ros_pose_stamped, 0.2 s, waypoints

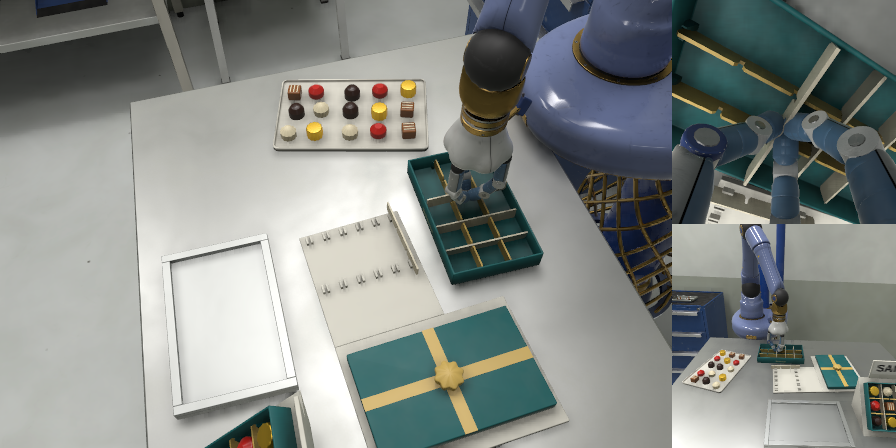R 361 204 939, 1 -2 -100, -11 99 -2, 0, tips 0 -9 147, 6 4 146, -6 5 146. Camera 581 743 1657, -2 -58 -82, -99 12 -6
pose: {position: {x: 0.3606, y: 0.2044, z: 0.9385}, orientation: {x: -0.054, y: 0.998, z: -0.011, w: 0.003}}
gripper: {position: 0.0000}
thumb: {thumb_x: 0.0000, thumb_y: -0.0086, thumb_z: 0.1468}
index: {index_x: 0.0057, index_y: 0.0044, index_z: 0.1462}
middle: {middle_x: -0.0056, middle_y: 0.0046, middle_z: 0.1464}

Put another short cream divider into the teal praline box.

pose: {position: {x: 0.3616, y: 0.2044, z: 0.9313}, orientation: {x: -0.054, y: 0.998, z: -0.011, w: 0.003}}
gripper: {position: 0.0022}
thumb: {thumb_x: 0.0000, thumb_y: 0.0048, thumb_z: 0.1399}
index: {index_x: -0.0096, index_y: -0.0055, index_z: 0.1349}
middle: {middle_x: 0.0102, middle_y: -0.0053, middle_z: 0.1357}
